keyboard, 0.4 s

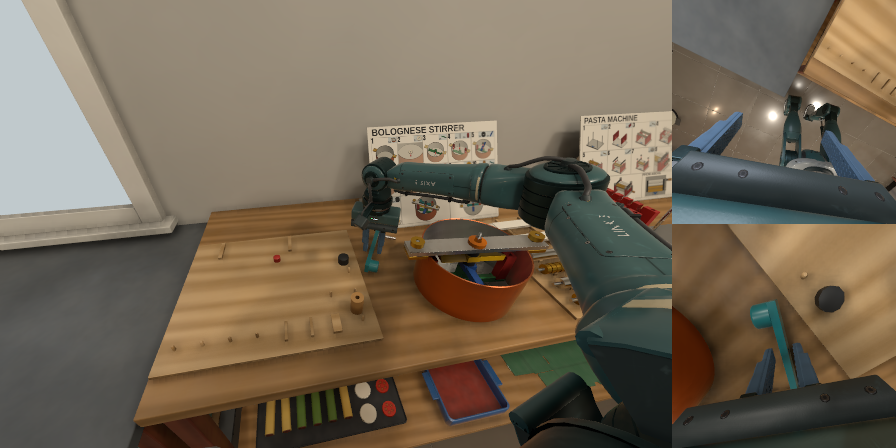R 97 449 513, 1 100 0, -95 1 30, 26. L -333 169 50, 0 100 0, 91 0 41, 110. Base. Head -24 36. Camera 479, 0 59 81, 100 0 0

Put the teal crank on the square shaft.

R> x26
